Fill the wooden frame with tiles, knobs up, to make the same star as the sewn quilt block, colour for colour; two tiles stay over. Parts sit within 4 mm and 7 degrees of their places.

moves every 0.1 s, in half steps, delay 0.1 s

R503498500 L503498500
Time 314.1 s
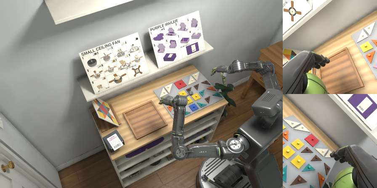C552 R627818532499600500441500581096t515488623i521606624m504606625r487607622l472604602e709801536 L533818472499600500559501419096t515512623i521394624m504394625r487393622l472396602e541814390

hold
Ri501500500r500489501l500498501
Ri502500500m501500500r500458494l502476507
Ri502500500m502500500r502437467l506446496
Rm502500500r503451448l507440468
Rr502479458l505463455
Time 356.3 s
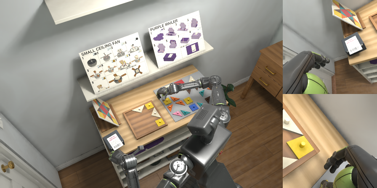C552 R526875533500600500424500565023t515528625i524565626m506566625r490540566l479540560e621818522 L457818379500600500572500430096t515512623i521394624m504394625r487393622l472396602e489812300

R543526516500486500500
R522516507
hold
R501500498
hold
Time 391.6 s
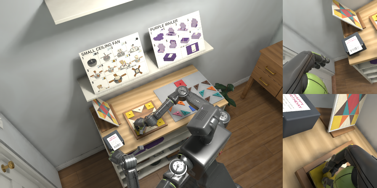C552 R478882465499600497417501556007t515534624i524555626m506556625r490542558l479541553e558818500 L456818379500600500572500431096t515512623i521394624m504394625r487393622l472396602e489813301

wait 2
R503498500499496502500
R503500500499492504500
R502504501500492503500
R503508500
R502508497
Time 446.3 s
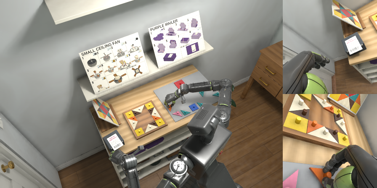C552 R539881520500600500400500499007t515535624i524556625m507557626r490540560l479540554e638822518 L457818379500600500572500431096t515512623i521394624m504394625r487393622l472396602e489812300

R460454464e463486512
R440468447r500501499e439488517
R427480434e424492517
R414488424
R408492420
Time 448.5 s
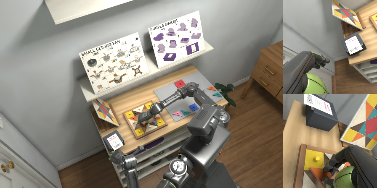C552 R487877473500600500400500500007t515535624i524556625m507557626r490541559l479541553e577824513 L456818379500600500572500431096t515512623i521394624m504394625r487393622l472396602e489813301

R504498501
hold
hold
R502510501
R503522502497498500500
R504526501497496500500
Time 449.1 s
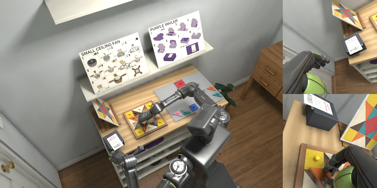C552 R487879473500600500400500499007t515535624i524556625m507557626r490541559l479541553e578826513 L456818378500600500572500431096t515512623i521394624m504394625r487393622l472396602e489813301

R503520500
R502512497
R502504494
R502500494m499496497
R504500495
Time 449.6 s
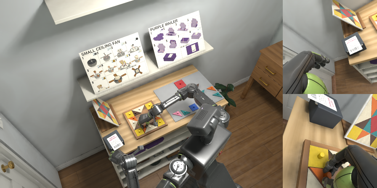C552 R487883472500600499400500498007t515535624i524556625m507557625r490541559l479541553e577828513 L456818379500600500572500431096t515512623i521394624m504394625r487393622l472396602e489813301

R502502497
R503504500
hold
R503500500
hold
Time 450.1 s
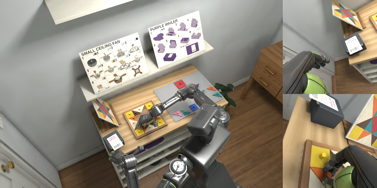C552 R487884472500600499400500498006t515535624i524556625m506556624r490541559l479541553e577828512 L456818379500600500572500431096t515512623i521394624m504394625r487393622l472396602e489813301

hold
R503500500t501505499i500498500m500497500
Rt500502500i500499500m500499500
Rt500499500i500501500m500501500
R503498500t500497500i500504500m500503500
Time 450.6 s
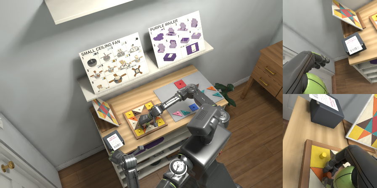C552 R487884472500600499400500498007t515534625i524556626m506557625r490541559l479541553e577829512 L456818379500600500572500431096t515512623i521394624m504394625r487393622l472396602e489813301

R503492500t500495500i500506500m500505500
R502484501t500493500i500510500m500508500r500500502l500499502
R503470502t500496500i500507500m500506500r500500504l500499504
R512458507i500503500e505470506
R534458521500502500500r499500503l500499504
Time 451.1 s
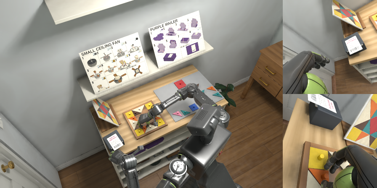C552 R488879472500600499400500498023t515528625i524566625m506565625r490541562l478540557e578825513 L456818379500600500572500431096t515512623i521394624m504394625r487393622l472396602e489813301

R559466538500504500500m501500500l500500502
R581476552500504500500r500500502
R597486561500504500500r500500502l501500501
R606494566500506500500e619492526
R611496569500506500500r500499501e625488515
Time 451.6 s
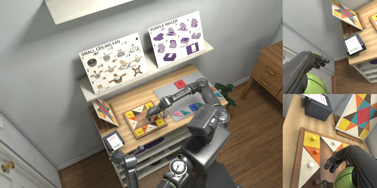C552 R507874485499600499400500502023t515528625i524565625m507565625r490541565l479539559e596822520 L457818379500600500572500430096t515512623i521394624m504394625r487393622l472396602e489813301

R612496571500506500500r500499501e629490503
R611498569498506499500e630494491
R611500569498506499500e629490480
R611498572
R611498572501504498500
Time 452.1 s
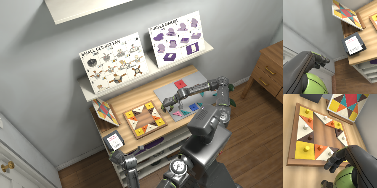C552 R539873506499600499400499507023t515528625i524565625m507565625r490540566l479539560e639819518 L457818378500600500572500431096t515512623i521394624m504394625r487393622l472396602e489813301

R613498573501506498500
R609500571498506499500
R609500571498506499500
R611500572501506498500
R610500574501506498500
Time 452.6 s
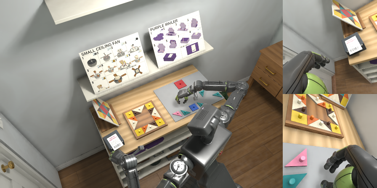C552 R567873523500600499401500512023t515528625i524565625m507565625r490540566l479539560e661818506 L457818378500600500572500431096t515512623i521394624m504394625r487393622l472396602e489813301

R608498573500506500500
R609500571500506500500
R609500571501504498500e534500463
R608500573501504498500e523506473 Le501496498
R610500574501506498500
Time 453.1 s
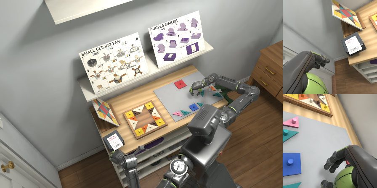C552 R597873543499600500402499518023t515528625i524565625m507565625r490540566l479539560e675816492 L457818378500600500572500431096t515512623i521394624m504394625r487393622l472396602e489813301

R607502571501506498500
R605506567500504497500
R599506565500504497500
R586512556501504498500
R572518547501504498500
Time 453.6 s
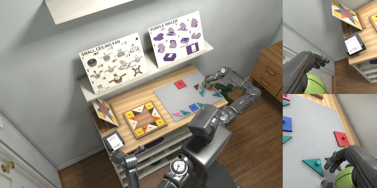C552 R625875561500600500403500523023t515528625i524565625m507565625r490540566l479539560e677817490 L457818379500600500572500430096t515512623i521394624m504394625r487393622l472396602e489813301

R555524537
R538526526501502498500
R517516513
R505504504
hold
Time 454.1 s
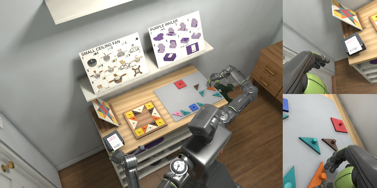C552 R636880568500600500403500524023t515528625i524565625m507565625r490540566l479539560e673817494 L457818379500600500572500431096t515512623i521394624m504394625r487393622l472396602e489813301

hold
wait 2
R496498499
R493498500
hold
hold
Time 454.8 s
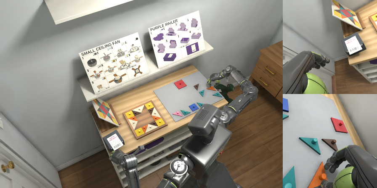C552 R635880568500600500403500524023t515528625i524565625m507565625r490540566l479539560e673817494 L457818379500600500572500431096t515512623i521394624m504394625r487393622l472396602e489813301

hold
R498512499t500506500i500495500m500495500
R498526499
R500528500t500506500i500494500m500495500
R500520500t500505500i500494500m500495500
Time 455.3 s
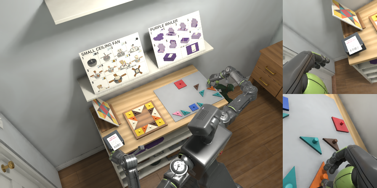C552 R635884568500600500403500524014t515533625i524561626m507561625r490540566l479539560e673817495 L457818379500600500572500431096t515512623i521394624m504394625r487393622l472396602e489813301

R500510500t500505500i500494500m500495500
R497502500t500501500i500494500m500497500
Rt500504498i499498499m499499499
Rt501509497i499498498m499498498r500500497l500500498
hold
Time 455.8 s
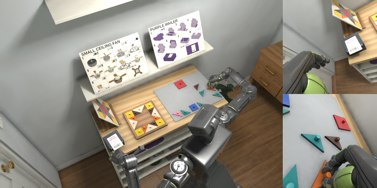C552 R635886568500600501403500524008t515534625i524555626m506558626r490540566l479539560e672817496 L457818378500600500572500431096t515512623i521394624m504394625r487393622l472396602e489813301

Ri499497499m500497499r500500497l501500497
Ri499496499m500496499r500500497
Rr500500497l501500498
R498496499r500500497l500500498
R497476500500502500500
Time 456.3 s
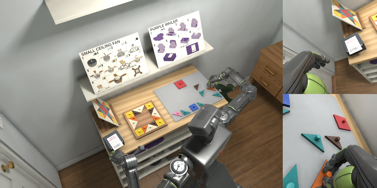C552 R635886568500600500403500524006t515536624i524556625m506558625r490540561l479539556e672817495 L457818379500600500572500431096t515512623i521394624m504394625r487393622l472396602e489813301

R491454498t500507498r500501498l500501498
R470448490500508500500
R445454480500516500500
R421468472500524500500e519500479
R403478466500530500500r500501499l500501499e512500484
